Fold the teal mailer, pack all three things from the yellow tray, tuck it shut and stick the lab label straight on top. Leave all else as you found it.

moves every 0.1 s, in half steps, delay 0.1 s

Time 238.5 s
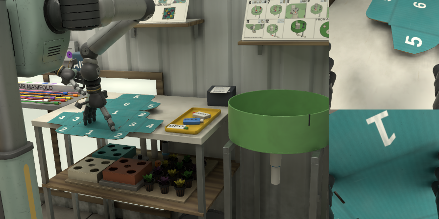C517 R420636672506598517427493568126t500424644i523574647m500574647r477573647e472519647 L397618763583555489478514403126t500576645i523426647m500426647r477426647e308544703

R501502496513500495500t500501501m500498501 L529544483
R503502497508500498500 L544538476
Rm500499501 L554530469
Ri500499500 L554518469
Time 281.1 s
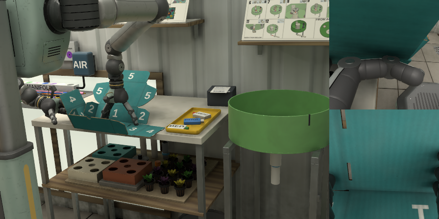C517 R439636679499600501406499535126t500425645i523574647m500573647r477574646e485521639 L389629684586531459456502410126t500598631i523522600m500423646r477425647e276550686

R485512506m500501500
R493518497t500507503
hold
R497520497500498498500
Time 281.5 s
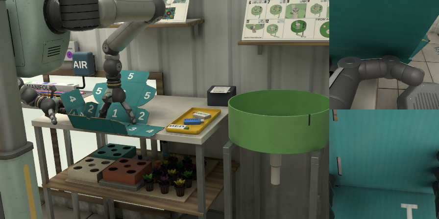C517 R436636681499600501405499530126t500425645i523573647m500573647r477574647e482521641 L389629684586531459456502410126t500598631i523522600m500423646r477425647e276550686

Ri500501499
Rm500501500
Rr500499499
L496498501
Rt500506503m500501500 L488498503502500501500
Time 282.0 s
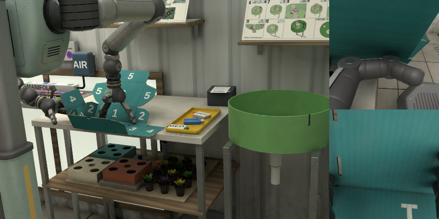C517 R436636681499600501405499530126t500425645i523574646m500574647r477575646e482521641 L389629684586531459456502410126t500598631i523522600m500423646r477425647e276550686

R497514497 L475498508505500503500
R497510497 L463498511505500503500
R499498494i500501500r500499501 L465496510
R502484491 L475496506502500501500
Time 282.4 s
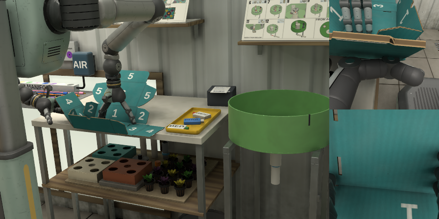C517 R436636681500600501405500530126t500426646i523574646m500574647r477574646e482521641 L382629686585533460456503410126t500598631i523522600m500423646r477425647e273546685

R509480486500508500500m500501499e511484493 L486498501
R519484475500520500500t500499499i500499500e521490485
R521494468500526500500t500496498m500499500e526498480
R520500471500528500500t500495497
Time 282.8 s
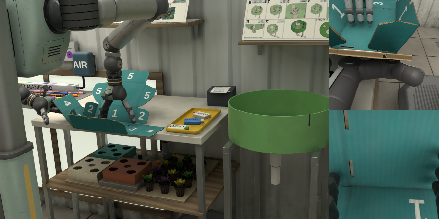C517 R439633677500600500409500541126t500428647i523574646m500574646r477574647e487519638 L380629687585534460456504410126t500598631i523522600m500423646r477425647e271545684

R514510480500520500500t500496498
R506520492
R501522498
R500516498
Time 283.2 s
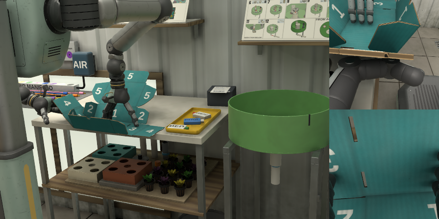C517 R441636675500600501413499549126t500425645i523574646m500574647r477574647e488521636 L380629687585534460456504410126t500598631i523522600m500423646r477425647e271545684

R500512498500498500500
R496512501500496500500r500501500
R489510507498490499500
R482510512498486499500t500501501m500501500
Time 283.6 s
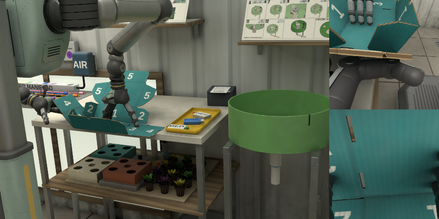C517 R441636675499600501412499548126t500423644i523573646m500573647r477573647e489521636 L380629687585534460456504410126t500598631i523522600m500423646r477425647e272545684

R480510513498486499500
R483510508500488498500t500503502i500501501
R490512502
R497516497t500505502i500501500m500502499
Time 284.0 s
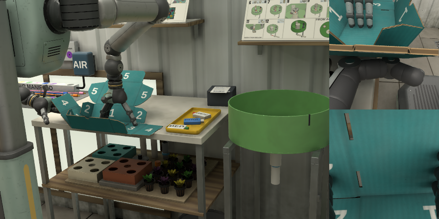C517 R438636678499600502409498541126t500421644i523574647m500573647r477573647e486521638 L380629687585534460456504410126t500598631i523522600m500423646r477425647e272546684

R499518496r500502499
R499518496t500506502
hold
Rt500507503m500501500
hold
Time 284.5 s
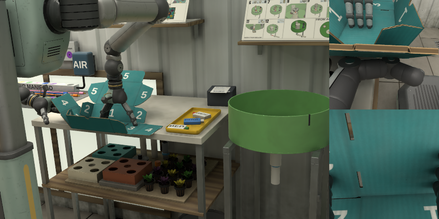C517 R438636678499600501409499541126t500422644i523575646m500575646r477575646e486522638 L380629687585534460456504410126t500598631i523522600m500423646r477425647e272546684

Rt500507503 L507498496
Rt500508503 L515498494498498500500
Ri500498500r500499500 L527500492498498499500
L537502489497500497500
Rt500508504i500498501m500499500 L542502503497504497500e536518520
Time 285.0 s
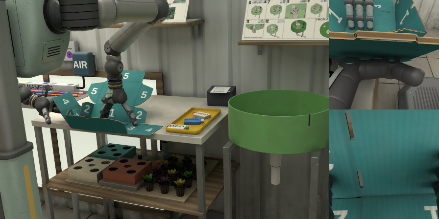C517 R438636678499600501409499541126t500423644i523575646m500575646r477575646e486522638 L383629686586533460457503410126t500598631i523522600m500423646r477425647e273547685

Rt500509504 L543504525498506499500e546516528
L539502546498508499500e552514531
Rt500510504i500498501m500499501 L534502556500510500500
Ri500497501r500499501 L530500557500512500500
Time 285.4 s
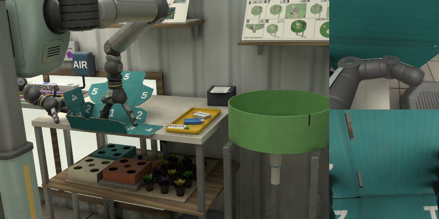C517 R438636678499600501409499541126t500422644i523575646m500575646r477574646e485522639 L392630692584531456453502412126t500598631i523522599m500424647r477425647e284551691

Rt500511504 L528500549500514500500
L529500528500514500500i500499500
Ri500497502 L532498505500510502500i500499499
Rt500511505 L525498492500506502500
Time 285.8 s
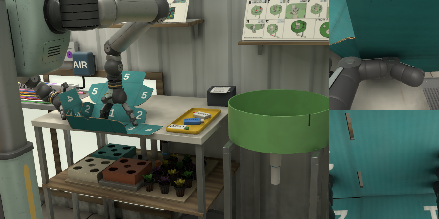C517 R438636678499600501409499541126t500423644i523575646m500575646r477575646e485522639 L398630700580531448445502417126t500598631i523522599m500424647r477425647e294552696

Rt500512505i500496502m500498501 L516498490i500499501
Rr500498501 L508502490501500498500i500500502
L501504487503498495500i500500504
Ri500495501m500498501 L495506479504496491500
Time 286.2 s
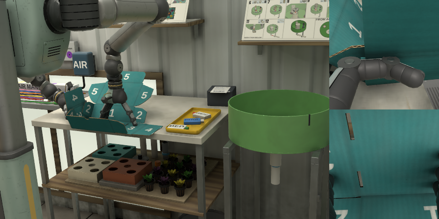C517 R438636678499600501409499541126t500423645i523575647m500575646r477575646e485521639 L402630698578531446443503418126t500598631i523521598m500424647r477425647e297552697

Rt500513504r500498501 L490506467503494487500
Ri500495502 L492506459500488484500i500500501
L495502454496484482500i500500499
Rt500513505m500497501 L499498461495482487500i500501497
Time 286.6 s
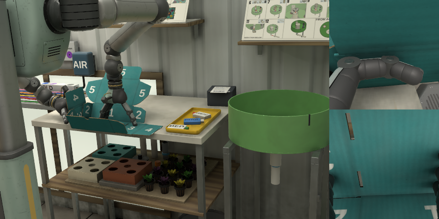C517 R438636678499600501409499541126t500423644i523575646m500575646r477575646e485521639 L400631693584524451448509415126t500598631i523522601m500422646r477425647e291556692

L504496472494480491500i500501496
L506496482493484496500i500500496
L506498488496490499500
Rt500514505i500494502r500497501 L504498493t500499501i500499501r500503501
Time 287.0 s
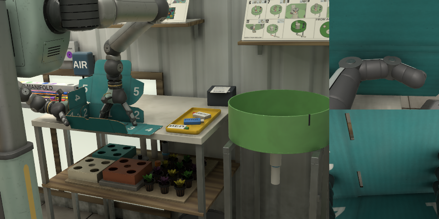C517 R438636678499600501408499540126t500424645i523575646m500574646r477575647e485521639 L400630687591516462461508408126t500599630i523522596m500420645r477424647e284561685

hold
hold
Lt500482512i500499504m500500499r500496497
Rm500497501 Lt500485510i500499505m500497498
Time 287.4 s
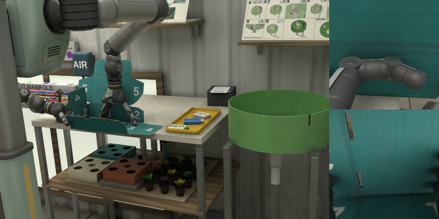C517 R438636678499600501408499540126t500424645i523575646m500574646r477574646e485521639 L400630687592516463462508408126t500599630i523522596m500420645r477425647e283561685

Lt500488508i500498506m500499499r500498499
Lt501494504i500499505m501507503r500498499
Rt500515505 Lt501496502m500510504
Lt501497502i500500502m500507503
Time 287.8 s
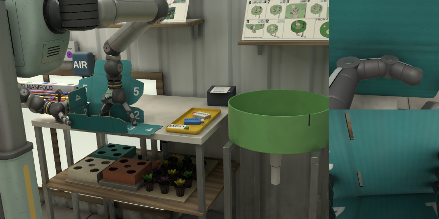C517 R438636678499600501408499540126t500424645i523574646m500574646r477574646e485521639 L400630687592515463461507408126t500589638i523521601m500419643r477421644e283561685

Lt501497502i500500499m500503501
Ri500494503
Rm500497502
Ri500493503r500497502 Li500500498m500501500
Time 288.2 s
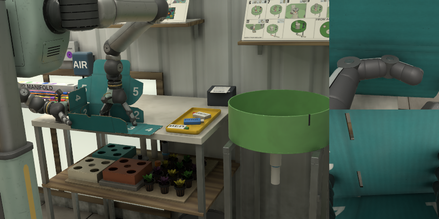C517 R438636678499600501408499540126t500424645i523575646m500574646r477574646e485521639 L400630687592515463462507408126t500589637i523521601m500421644r477421644e283561685

Li500501497
Li500501496m500500499
Rm500496501
Ri500493502 Li500500499m500500499
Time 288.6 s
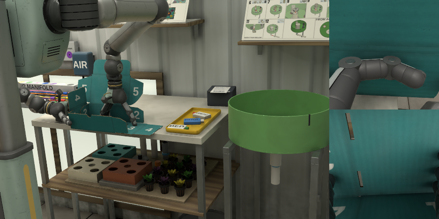C517 R438636678499600501408499540126t500424645i523574647m500574647r477574647e485521639 L400630687591516463461507408126t500589637i523522597m500420643r477420644e283561685

Li500500503
hold
Rr500497501
hold
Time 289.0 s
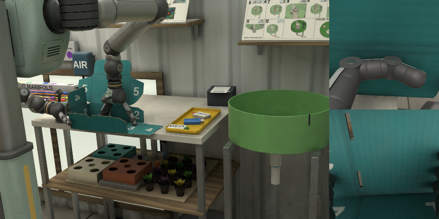C517 R438636678499600501408499540126t500424645i523574646m500574647r477574647e485521639 L400630687591516463461507408126t500589638i523523598m500420642r477420644e283561685

Rr500497500
Lt500491504i500498502
Li500497503m500500499
Rr500497501 Li500497504
Lt500495503i500497504m500501500
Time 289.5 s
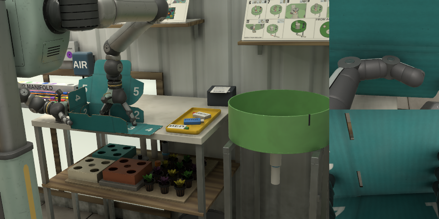C517 R438636678499600501408499540126t500424645i523574646m500574647r477574646e485521639 L400630687591516463461507408126t500584639i523521600m500419641r477420644e283561685

Li500498503m500503501
Li500500502
Rt500514505 Li500501500m500502500
hold
hold
Rr500497502
Ri500493503
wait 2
R499516496t500507501i500494500m500496500r500496500
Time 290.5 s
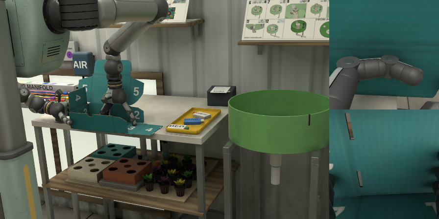C517 R438636678499600501408499540126t500425645i523574647m500574647r477574647e485521639 L400630687591516463461507408126t500585639i523521600m500420640r477420644e283561685

R499512496t500508500i500492500m500493500r500493500
R499506496t500511500i500489500m500490500r500490500 Li500501499
R501498496t500514501i500487501m500487501r500487501 Li500501498m500500499
R503488495t500514501i500487501m500487501r500486501 Li500502497
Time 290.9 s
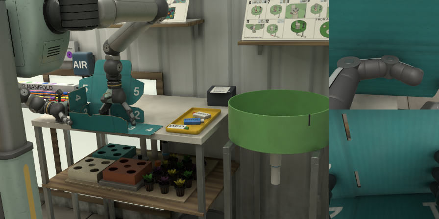C517 R437636678499600501408499540121t500429644i523568646m500568646r477568646e485521639 L400630687591515463461507408126t500585640i523522600m500420640r477420644e283561685

R503478495t500511500i500488500m500487500r500487500 Li500501497
R501474496t500507500i500489500m500488500r500489500 Lt500495502m500499499
R499480496t500506500i500489500m500489500r500489500e497482505 Li500499501m500499499
R500488498t500506500i500488500m500489500r500489500e495488503 Li500499503e506496507
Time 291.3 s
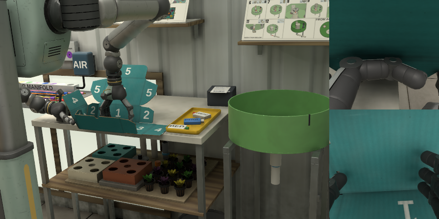C517 R438632678500600501408499540090t500442645i523551646m500550646r477551647e486518638 L401630687592515463462507408126t500579642i523523597m500419639r477420644e283561684

R500496498t500507500i500488500m500489500r500489500 Li500498505
Rt500509500i500489500m500489500r500489500 Li500497506
Rt500510500i500495500m500495500r500495500
Rt500511500i500496500m500496500r500495500
